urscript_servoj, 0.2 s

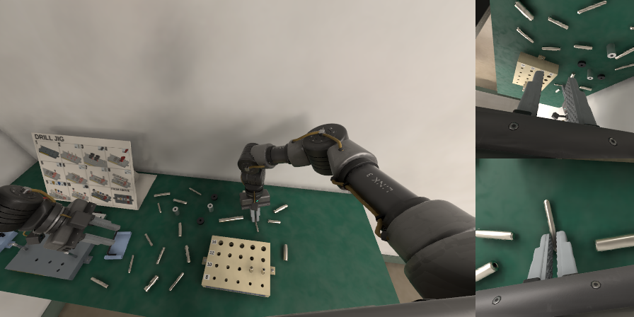R joints 77 3 -119 67 -68 17 150, 455 -104 15, -35 -4 -93, -9 100 0, 7. L joints 87 80 -103 127 -53 15 -133, 350 330 209, 0 -58 -82, 100 0 0, 30. Torso joints 850. Base. Camera 130 -6 725, 68 -5 -73, -8 -100 0
servoj([1.3355, 0.0567, -2.0789, 1.1772, -1.1818, 0.2900, 2.6266]) # right
rq_move(240) # right
servoj([1.5182, 1.4030, -1.7945, 2.2202, -0.9171, 0.2606, -2.3225]) # left
rq_move(186) # left
set_torso([0.850])
set_base([0.000, 0.000, 0.0000])

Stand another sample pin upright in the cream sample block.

servoj([1.3857, 0.0973, -2.0288, 1.3031, -1.2199, 0.2709, 2.6751]) # right
rq_move(255) # right
servoj([1.5185, 1.4042, -1.7944, 2.2228, -0.9171, 0.2592, -2.3215]) # left
set_base([0.000, 0.000, -0.0001])
